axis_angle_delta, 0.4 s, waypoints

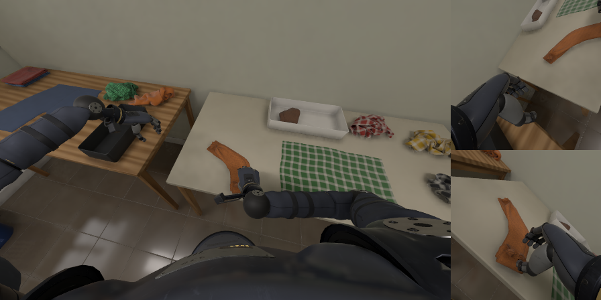R 360 -112 876, 17 -3 -98, 98 -12 18, 42, tips 15 18 124, 21 75 125, 4 76 125, -13 76 122, -28 78 109. L 586 249 975, -1 0 -100, -59 81 0, 50, tips 15 -14 125, 21 -79 125, 4 -79 125, -13 -80 122, -27 -82 109. Base. Head -8 55. Camera 121 -10 1468, 57 -8 -82, -14 -99 0

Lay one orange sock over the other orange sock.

right position: -1.1 0.2 -3.3; rotation: -0.12 -0.99 -0.03 15.2; gripper: 4.7; thumb: 0.0 -0.2 0.0; index: 0.0 0.2 0.0; middle: 0.0 0.2 0.0; ring: 0.0 0.2 0.0; little: 0.0 0.2 0.0
left position: 0.0 0.0 0.0; thumb: 0.0 0.0 0.0; index: 0.0 0.0 0.0; middle: 0.0 0.0 0.0; ring: 0.0 0.0 0.0; little: 0.0 0.0 0.0
base: 0.0 0.0 0.0
